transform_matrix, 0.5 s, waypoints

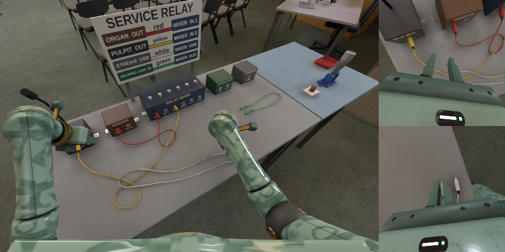R 452 -189 47, 15 -42 -90, -93 -36 1, 9. L 418 352 146, 39 -1 -92, -1 -100 1, 31. Base. Head 0 52. Camera 118 0 618, 61 0 -79, 0 -100 0
right matrix: 0.329 -0.932 0.151 0.452 -0.835 -0.362 -0.415 -0.189 0.442 0.010 -0.897 0.047; gripper: 0.009
left matrix: 0.921 -0.011 0.389 0.418 -0.006 -1.000 -0.013 0.352 0.389 0.009 -0.921 0.146; gripper: 0.031
base: 0.000 0.000 0.000
head: 0.000 0.909

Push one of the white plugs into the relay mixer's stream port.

right matrix: 0.330 -0.932 0.149 0.451 -0.838 -0.362 -0.408 -0.189 0.435 0.010 -0.901 0.043; gripper: 0.010
left matrix: 0.921 -0.010 0.388 0.418 -0.006 -1.000 -0.013 0.352 0.388 0.010 -0.921 0.145
